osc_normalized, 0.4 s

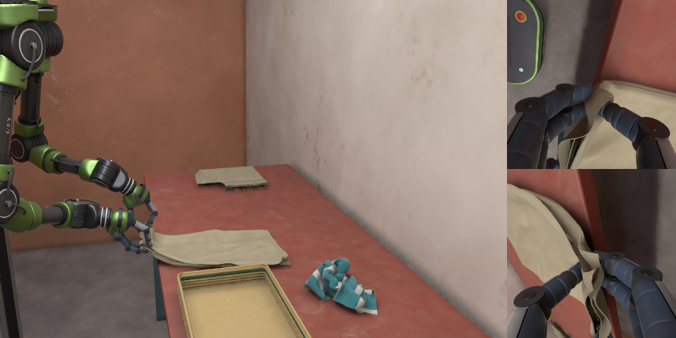R 370 -62 850, 64 8 -76, -77 13 -63, 0, tips 0 -10 146, 12 7 147, -12 6 148. L 380 75 857, 23 -1 -97, 96 14 23, 0, tips 0 5 142, 12 -8 145, -12 -8 145. Base. Camera 336 -1616 1539, 23 93 -28, 97 -24 0

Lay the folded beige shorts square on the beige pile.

[-0.013, -0.003, 0.029, 0.004, 0.031, -0.003, 1.00, 0.000, 0.000, 0.000, 0.000, 0.000, 0.000, 0.000, 0.000, 0.000, -0.019, 0.000, 0.013, 0.010, -0.008, 0.000, 1.00, 0.000, 0.000, 0.000, 0.000, 0.000, 0.000, 0.000, 0.000, 0.000, 0.000, 0.000, 0.000]
